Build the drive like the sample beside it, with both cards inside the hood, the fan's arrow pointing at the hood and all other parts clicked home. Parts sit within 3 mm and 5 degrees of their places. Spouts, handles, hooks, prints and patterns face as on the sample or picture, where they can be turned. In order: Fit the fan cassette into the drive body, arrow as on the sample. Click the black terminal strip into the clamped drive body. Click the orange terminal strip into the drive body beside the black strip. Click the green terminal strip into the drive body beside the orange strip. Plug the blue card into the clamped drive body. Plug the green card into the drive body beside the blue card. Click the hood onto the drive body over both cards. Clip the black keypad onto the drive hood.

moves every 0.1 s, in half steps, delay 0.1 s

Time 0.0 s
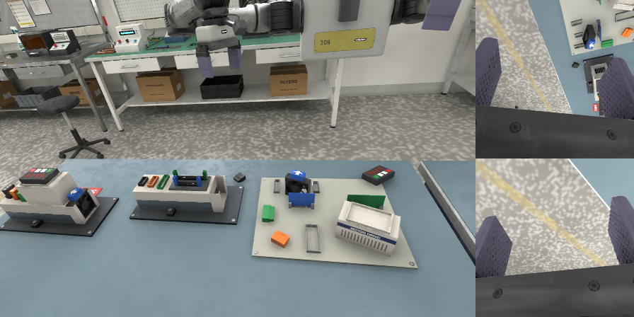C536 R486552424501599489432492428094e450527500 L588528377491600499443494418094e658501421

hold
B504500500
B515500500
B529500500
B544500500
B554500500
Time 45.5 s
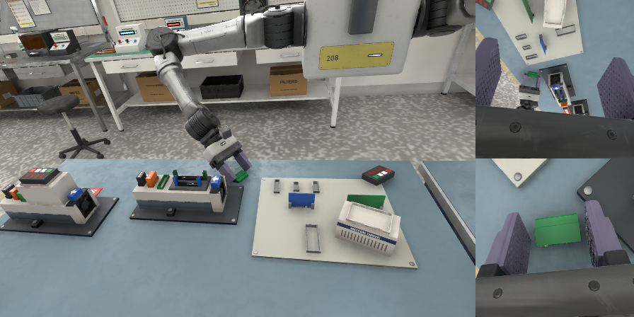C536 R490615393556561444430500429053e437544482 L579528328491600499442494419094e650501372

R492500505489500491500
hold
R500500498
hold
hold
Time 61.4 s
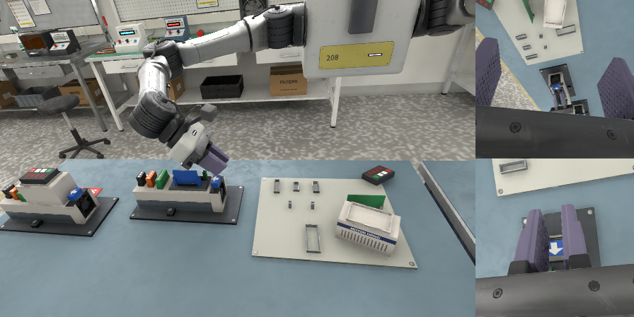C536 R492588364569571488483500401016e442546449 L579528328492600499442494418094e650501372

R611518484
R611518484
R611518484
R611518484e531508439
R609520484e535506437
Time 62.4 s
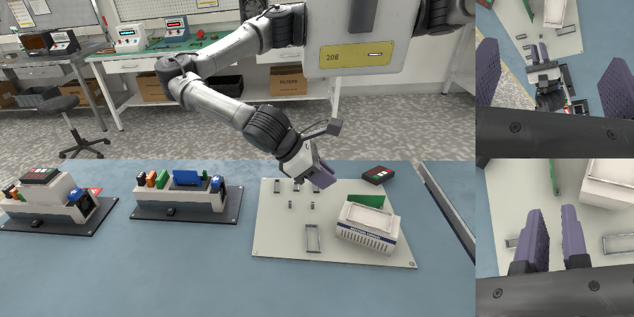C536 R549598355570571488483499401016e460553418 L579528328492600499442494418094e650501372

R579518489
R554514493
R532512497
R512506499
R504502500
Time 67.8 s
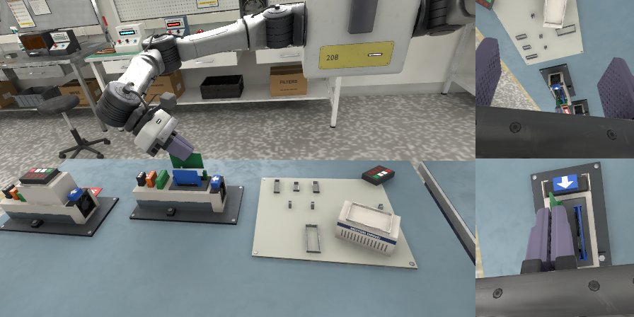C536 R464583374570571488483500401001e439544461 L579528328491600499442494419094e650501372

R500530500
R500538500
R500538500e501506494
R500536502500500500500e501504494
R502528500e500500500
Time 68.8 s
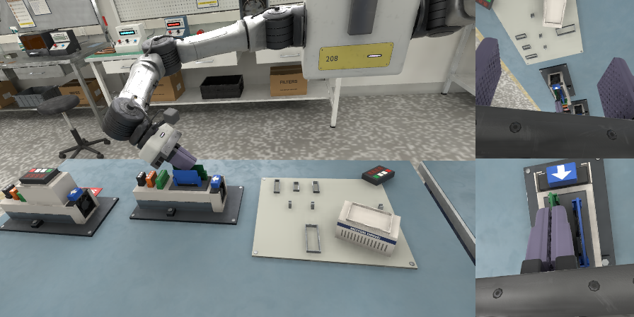C536 R464590374570570488483500401001e439546460 L579528328491600499442494419094e650500372

R502500502
hold
hold
hold
R502500500500500500512
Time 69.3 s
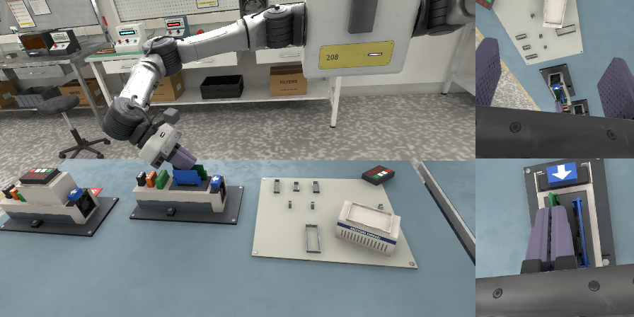C536 R464590374570570488483500402001e439546460 L579528328491600499442494418094e650500372

hold
hold
hold
hold
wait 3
R494488501
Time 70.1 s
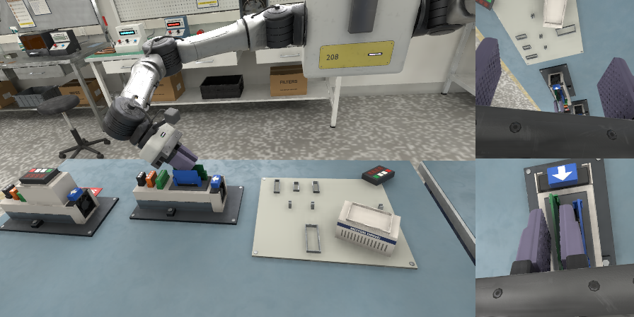C536 R464590374570570488483500402013e439546460 L579528328491600499442494419094e650500372

R490474503500500502540
R488464501501498506540
R492460501501496510540
R508464497504492526540
R526472494506488542540
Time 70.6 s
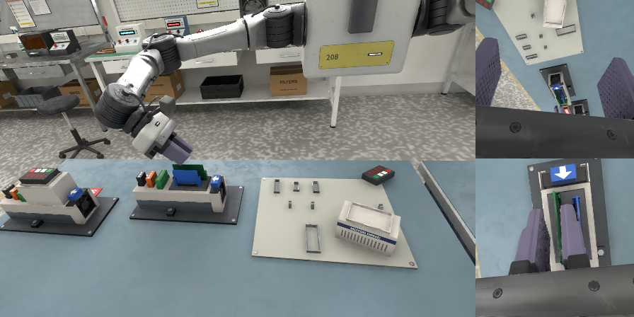C536 R462582374564577491485500401023e439543460 L579528328491600499442494419094e650500372

R541482490505484554540
R547486490505482560539
R549488488504482564500e514474451 Le498500500
R549490486500482564500e517472444
R551492485498480562500
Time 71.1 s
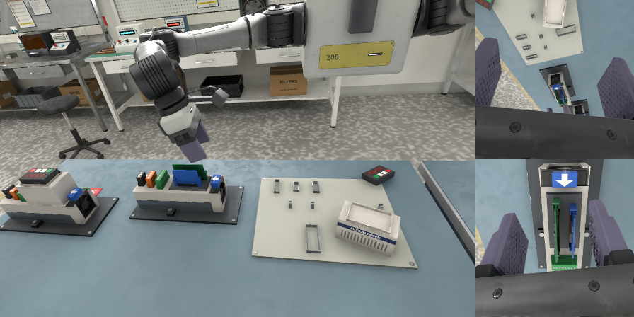C536 R475578371511599500503499400071e441537449 L579528328492600499442494418094e650501372

R553492485498480562500
R553494483496482563500
R553494481493482561500
R549496484491484553500
R541498486492486543500
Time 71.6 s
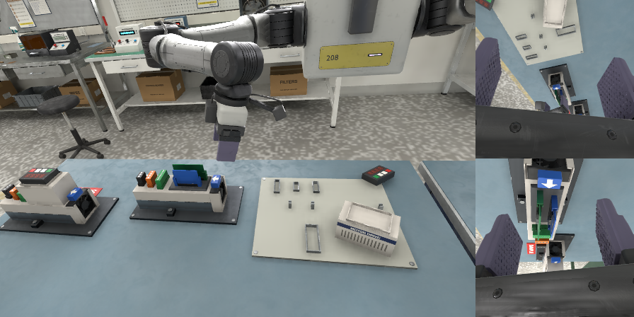C536 R488576367461592492518499402071e449533431 L579528328492600499442494419094e650501372

R529504491495492529500e527484459
R520506494497496516500e518482474
R510504497499498508500
hold
hold
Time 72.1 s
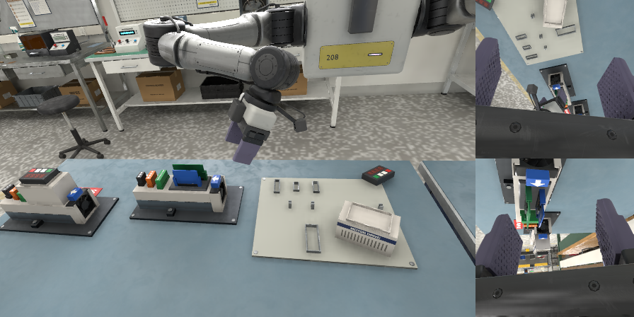C536 R492577365451586489522500402071e454530425 L579528328492600499442494419094e650500372

hold
R514504495501504494500
R531510487503508486500
R556520475505518471500
R577528467506526457500
R593532462503532447500
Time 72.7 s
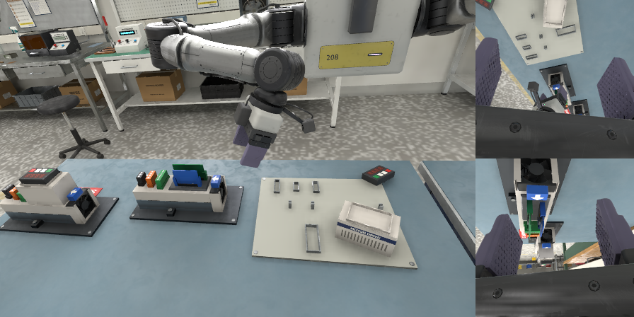C536 R500580362463593495513500401071e458533418 L579528328492600499442494418094e650500372

R597532459501534444500
R597532457497536442500
R598532455495536442500
R596530455491536443500e517548486
R598528453485536443500e515552491
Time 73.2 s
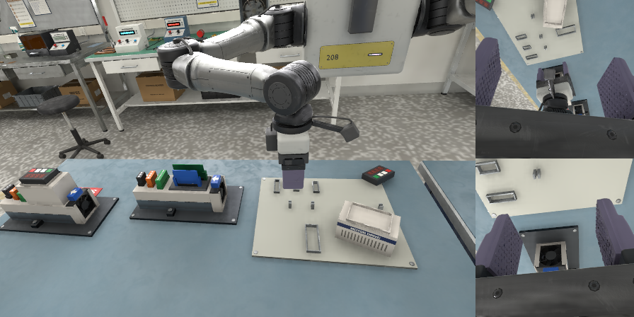C536 R525588351511599498482500402071e465544411 L579528328492600499442494419094e650500372

R596528451481536443500e512556497
R594530453479536446500e516564497
R582526456478532452500e516560499
R571522462480526460500e516552499
R550518471483518471500e512534499
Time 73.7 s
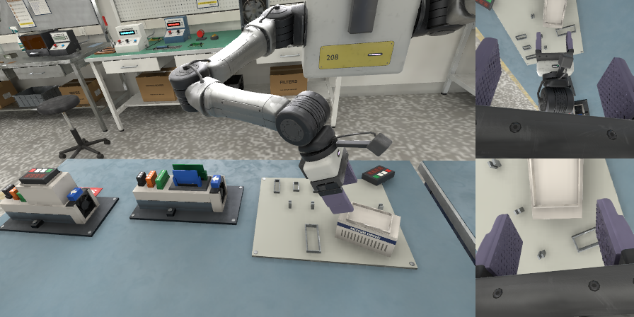C536 R548595339550583474453500412071e469559410 L579528328492600499442494418094e650501372

R531514483489512485500e510524499
R513508493493506493500
hold
R500500500500500500500
hold
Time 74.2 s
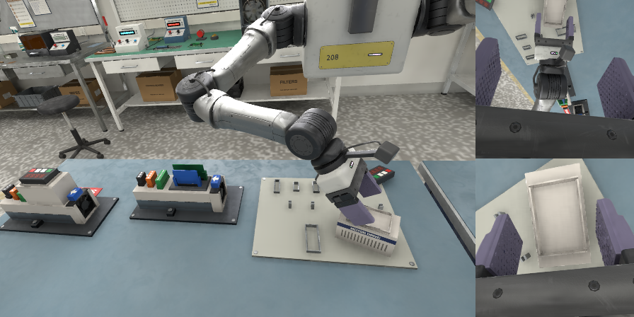C536 R553598336556575465447500415071e470562410 L579528328491600499442494419094e650500372

hold
R500506498
R502512496
R507526493
R511536491
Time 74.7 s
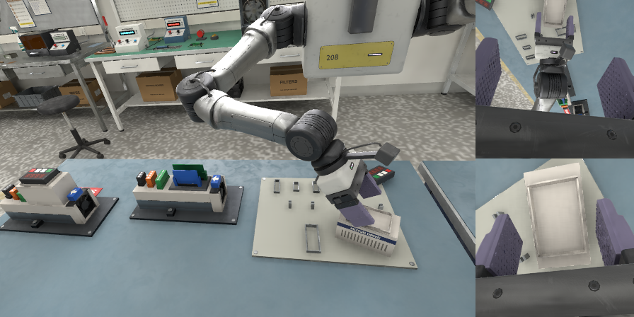C536 R554599335556576465447500415071e471563410 L579528328491600499442494418094e650500372

R513542493
R513538493
R510528495
R506516495500500500474
R502508498
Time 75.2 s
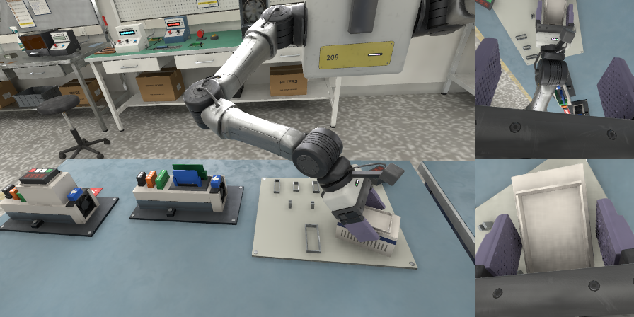C536 R557608334556576465447500415071e475568408 L579528328492600499442494418094e650500372

hold
R500502500
hold
hold
hold
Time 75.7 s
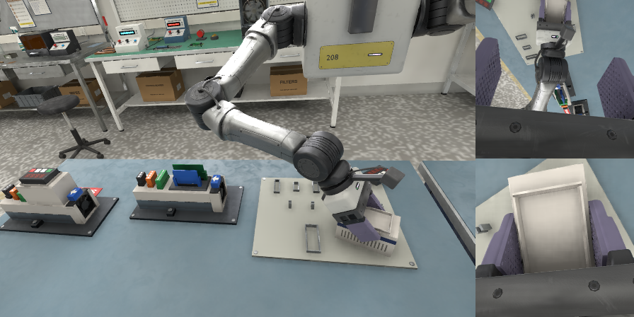C536 R557609333556575465447500415057e475568408 L579528328491600499442494419094e650500372

hold
R498486500500502500500
R492472503500506500500
R472452506498522500500
R447444513500540500500
R428444521500554500500
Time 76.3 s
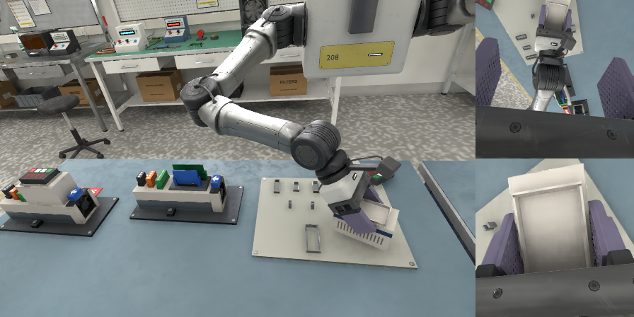C536 R549599335548575455431500427057e469564411 L579528328491600499442494418094e650500372

R420450523500562500500
R418456523500566500500
R418460523500566500500
R416464526500566500500e469486533
R414466528500566500500e471482531
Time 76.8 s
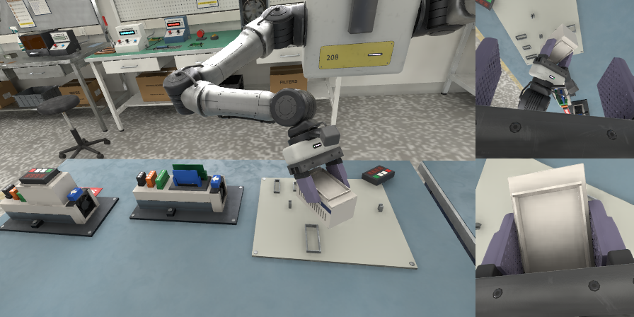C536 R528588342515575436403500477057e458560422 L579528328491600499442494418094e650500372

R414468528500566500500e476484526
R414470530502566500500e482486522
R412474530502568500500e484488520
R412474530500568500500e485488517
R412476532500568500500e489486513
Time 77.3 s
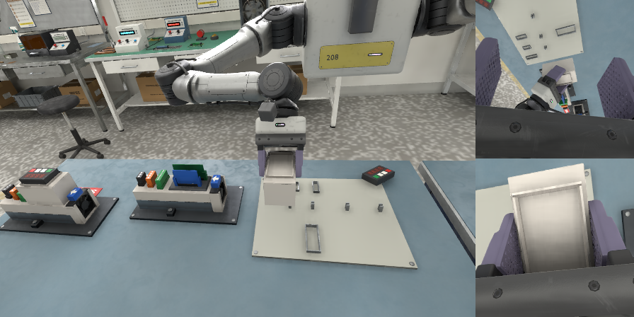C536 R508581349481575437404500529057e453556428 L579528328491600499442494418094e650500372

R415476534502566500500
R415478536502566500500
R415480536502568500500
R415482536502568500500e491472509
R417484538502568500500e485446511
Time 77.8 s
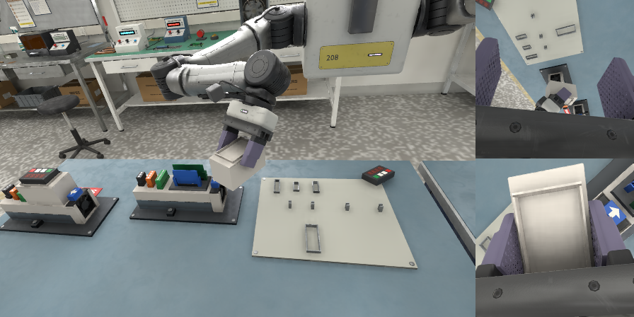C536 R484575359447575461442501581057e450552432 L579528328491600499442494419094e650500372

R417484538502568500500e485438513
R417488538502568500500e487440513
R421492537502566500500e487446515
R423498539500564500500e491454517 Le498504498
R433502534500558500500e493462515
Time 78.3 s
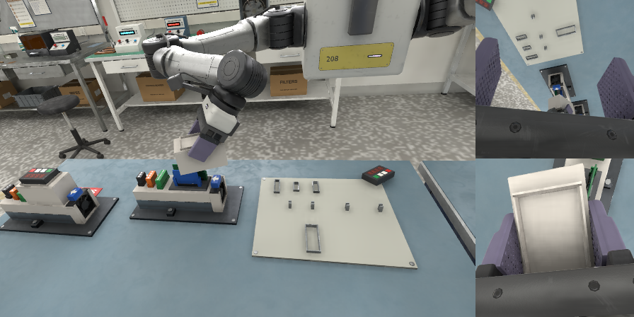C536 R466573368435576494491500600057e447538436 L579528328491600499442494419094e650501372

R444512527500548500500e495468512
R465518517500530500500e497482508
R483520510500516500500e498494504
R494512505e500496500
Re500496500
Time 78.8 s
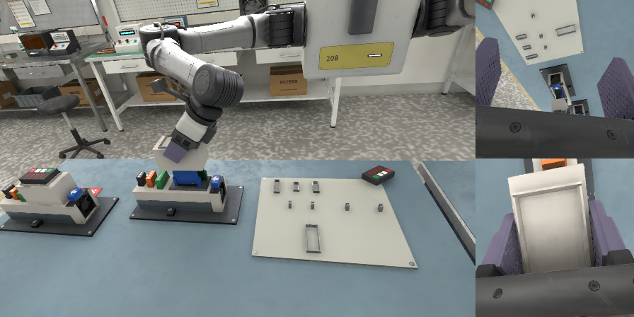C536 R457577373435576511517500599057e446534438 L579528328491600499442494419094e650501372

R500500498500500500500
hold
hold
R502504500
R502510498
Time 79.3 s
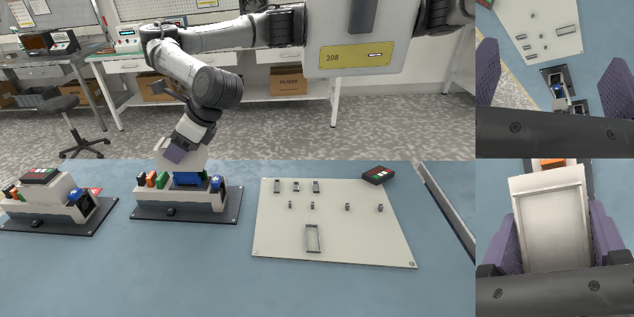C536 R457577372435576511517500599057e446534438 L579528328491600499442494418094e650501372

R502516498e503494494
R502522498e503494494
R502534498e502502496
R500548500e502514496
R500552502
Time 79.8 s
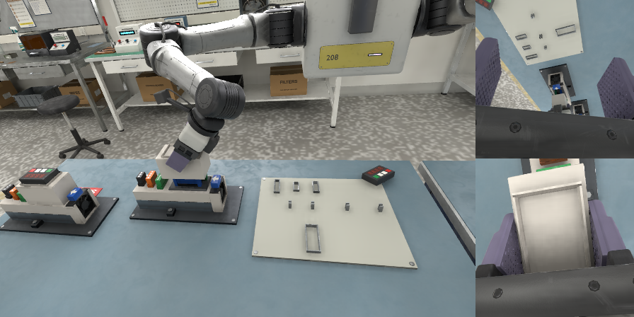C536 R457585372435575511517500599057e447534436 L579528328491600499442494418094e650501372

R500550500
R500542500
R500536500
R500528500500500500500
R500532502
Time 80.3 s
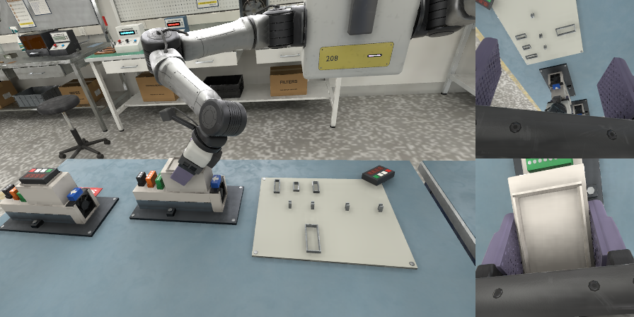C536 R457592372435575511517500599057e447537435 L578528328491600499442494419094e649501372

R500532502
R500528500
R500516500
R500502500
R500498500
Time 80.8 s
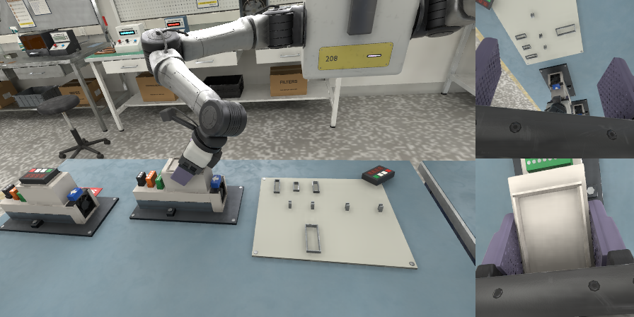C536 R457592372435575511517500599057e447538435 L579528328491600499442494418094e650501372

hold
hold
hold
R500498500500500500510
hold
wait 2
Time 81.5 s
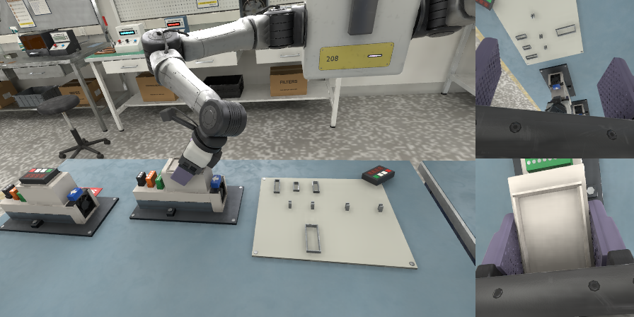C536 R457592372435575511517500599061e447538435 L579528328492600499442494418094e649501372

R500500500
hold
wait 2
R506488499
R512472497
R518452496e507472489
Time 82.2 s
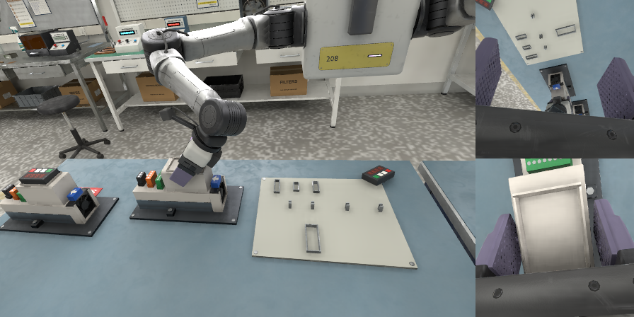C536 R458590372435575511517500599067e447537435 L579528328491600499442494419094e649501372

R522446496500498500490e507454491
R530456495500488500500e507448493
R538474497502474498500e506458497
R554492499502456498500e502474502
R568502498502442498500
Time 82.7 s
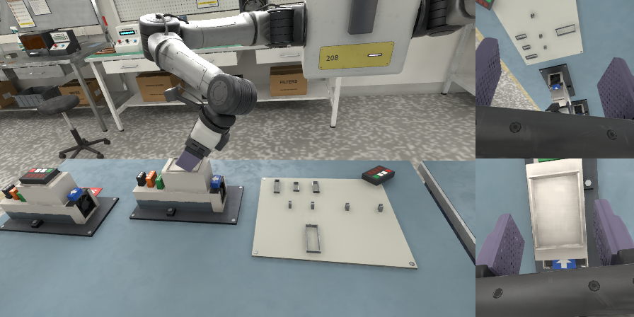C536 R465581371435576503504500600064e449526434 L579528328491600499442494418094e650501372

R574508497504432496500
R576510497504430496500
R576512497504430496500
R576514499504432498500
R576516499504430498500
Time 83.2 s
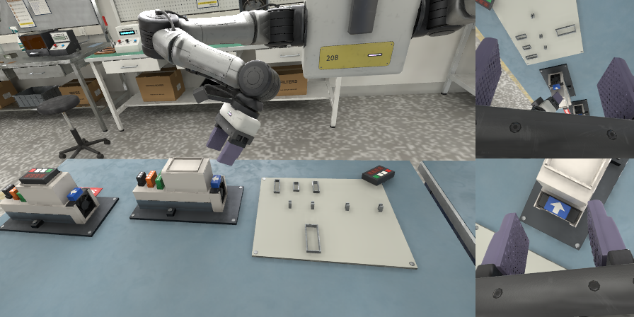C536 R485583370446578468447498585057e448527435 L579528328491600499442494418094e650501372

R576516499504430498500
R576516501504430498500
R576516501504430498500
R579518503504430500500e502502496
R579518503504432500500e503500492
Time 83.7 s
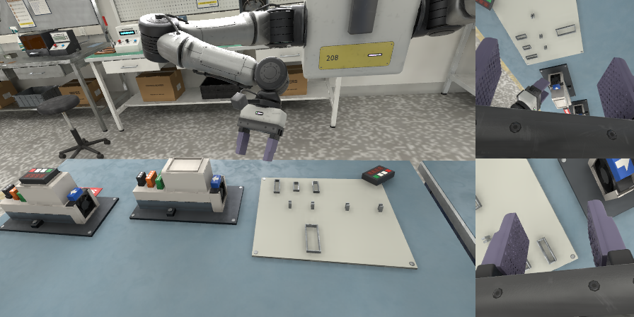C536 R507587371478580444405496532057e448529434 L579528328492600499442494419094e650501372

R579518505504430500500e503500492
R579518505504430500500e507502487
R579518507502430502500e510498481
R579518507502430502500e514498477
R577520509502430502500e518490472
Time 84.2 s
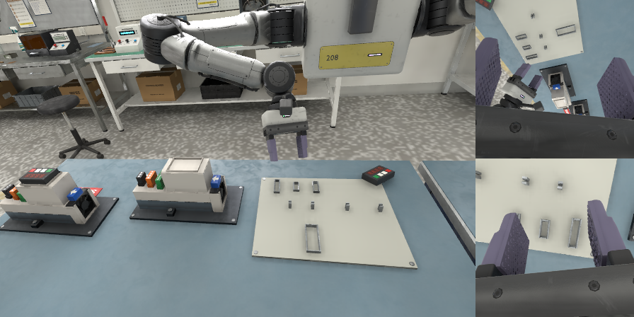C536 R525591372509581443403494477057e451529430 L579528328492600499442494419094e650501372

R575520509502430502500
R575518509502430504500
R577520511502430504500
R577520511500430504500e547470446
R575520511500430504500e555472443
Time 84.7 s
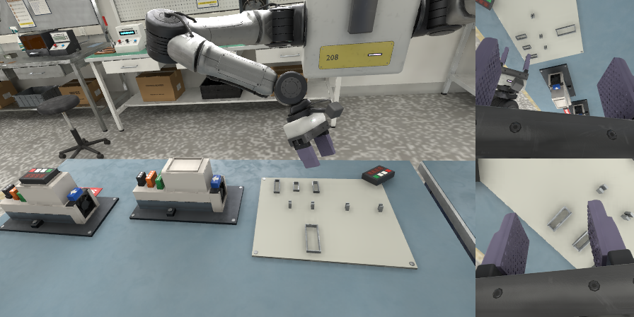C536 R547597375540583462440493420057e459524419 L579528328492600499442494418094e650501372

R573518512500432504500e555488445
R573520514500430504500e554502447
R573520514498430502500
R572522514498430502500
R572524514498430504500
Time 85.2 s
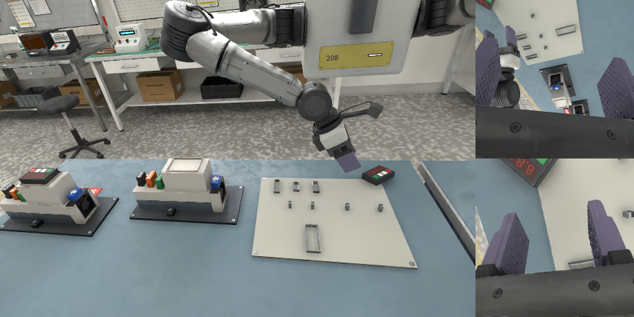C536 R564602377552585488491491401057e474523404 L579528328492600499442494419094e650501372

R570522514496430504500
R564522514496438502500
R553520511498448500500
R537516509498462500500
R522510504498478500500
